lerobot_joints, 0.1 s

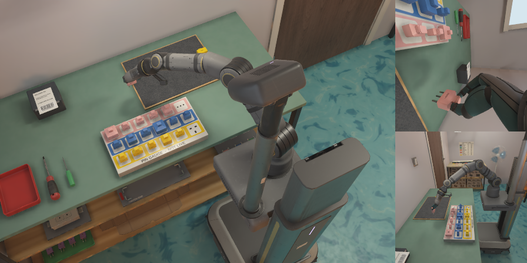R joints -16 42 18 76 28 18 -103, 601 338 146, 64 1 -77, -1 100 0, 4, tips 13 26 104, 13 51 105, 5 33 54. Torso joints 486. Base. Camera -455 518 1415, 48 -21 -85, -44 -90 -3
{"j1.pos": -16.1, "j2.pos": 41.5, "j3.pos": 18.0, "j4.pos": 75.7, "j5.pos": 28.3, "j6.pos": 17.6, "j7.pos": -103.2, "grip.pos": 5, "thumb_x.pos": 13.3, "thumb_y.pos": 26.1, "thumb_z.pos": 104.3, "index_x.pos": 12.9, "index_y.pos": 51.3, "index_z.pos": 105.3, "middle_x.pos": 4.7, "middle_y.pos": 33.5, "middle_z.pos": 54.1, "t1.pos": 485.9, "forward.pos": 0.0, "left.pos": 0.0, "turn_left.pos": 0.0}

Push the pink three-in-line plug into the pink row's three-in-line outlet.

{"j1.pos": -15.6, "j2.pos": 41.2, "j3.pos": 18.5, "j4.pos": 76.3, "j5.pos": 28.5, "j6.pos": 17.5, "j7.pos": -103.6, "grip.pos": 0, "thumb_x.pos": 14.0, "thumb_y.pos": 41.1, "thumb_z.pos": 99.2, "index_x.pos": 15.0, "index_y.pos": 37.5, "index_z.pos": 100.3, "middle_x.pos": 4.6, "middle_y.pos": 33.4, "middle_z.pos": 54.1, "t1.pos": 485.9, "forward.pos": -12.9, "left.pos": -12.9, "turn_left.pos": 0.0}
